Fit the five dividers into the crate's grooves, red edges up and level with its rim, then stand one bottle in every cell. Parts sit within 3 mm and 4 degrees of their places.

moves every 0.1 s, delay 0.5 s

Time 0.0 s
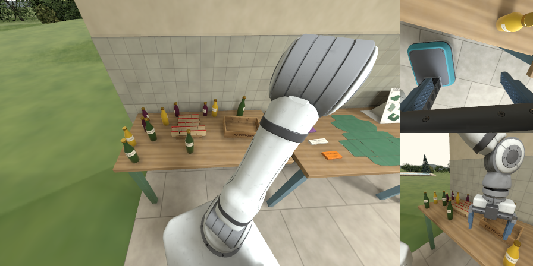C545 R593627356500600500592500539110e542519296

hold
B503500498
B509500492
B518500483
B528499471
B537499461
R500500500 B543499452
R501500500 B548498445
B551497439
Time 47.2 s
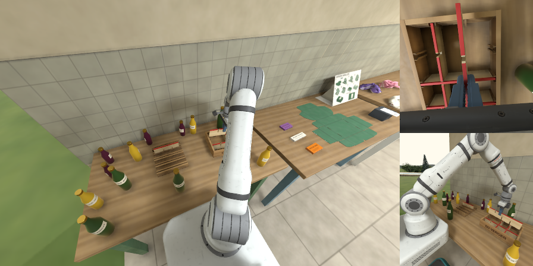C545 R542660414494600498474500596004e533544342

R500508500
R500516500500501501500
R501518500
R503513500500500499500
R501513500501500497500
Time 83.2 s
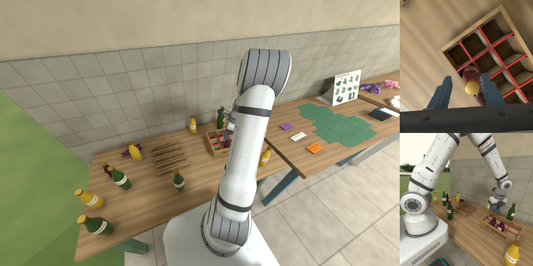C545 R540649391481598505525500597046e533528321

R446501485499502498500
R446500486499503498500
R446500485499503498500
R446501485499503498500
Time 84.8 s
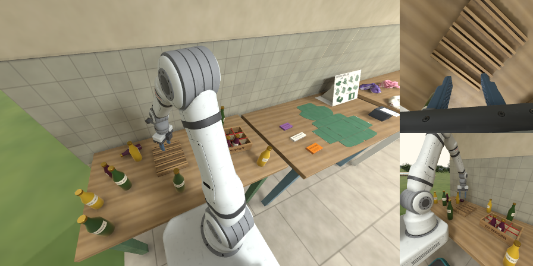C545 R449646366495600503539499592046e494526309

R446502485499503499500
R446502485
R445502485500502500500
R445502485500502501500
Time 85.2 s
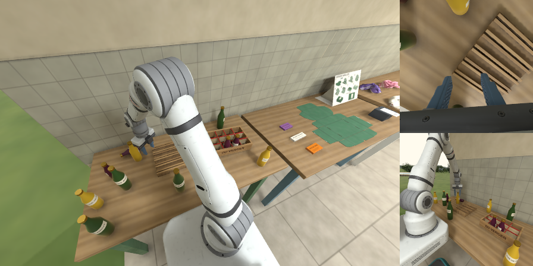C545 R426646359498600501543500590046e481531309

R446503485500502501500
R448504486
R451505487
R461505489
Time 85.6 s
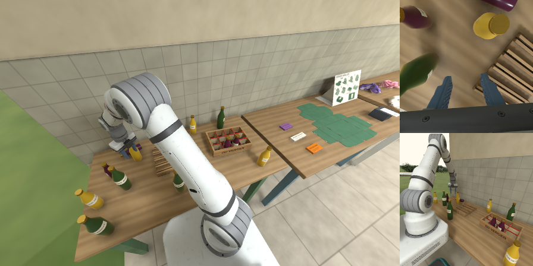C545 R404647353500600500547500588046e468539309

R474505492
R488503496
hold
hold
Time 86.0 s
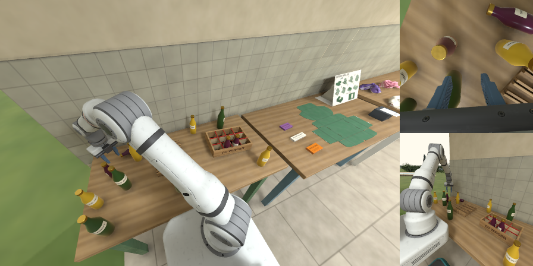C545 R381648347500600500549500587046e455549307

hold
hold
hold
R499505500
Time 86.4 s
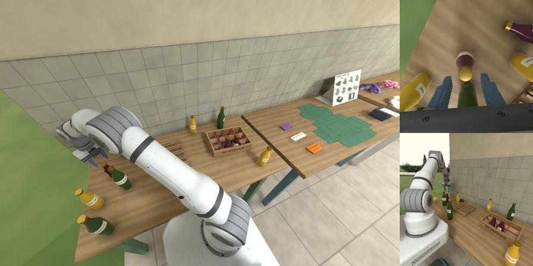C545 R369650343500600500549500587046e447557307

R499511500
R499518499
R500521499
R500520500
R500515500
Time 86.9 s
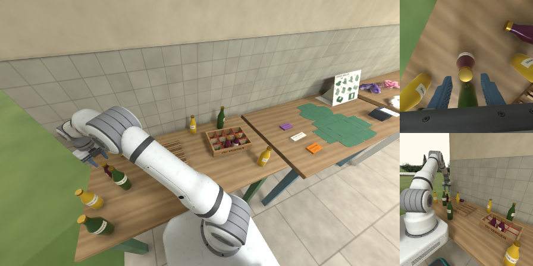C545 R369650343500600500549500587046e447557307

R500507500
hold
hold
R500500500500501500460
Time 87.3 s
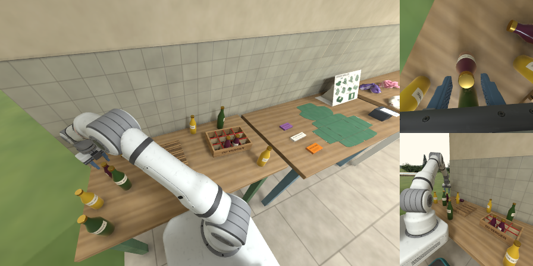C545 R369656343500600500549500587046e446560307

R500500500500501500460
R500500500500500500460
R500500500500500500460
hold
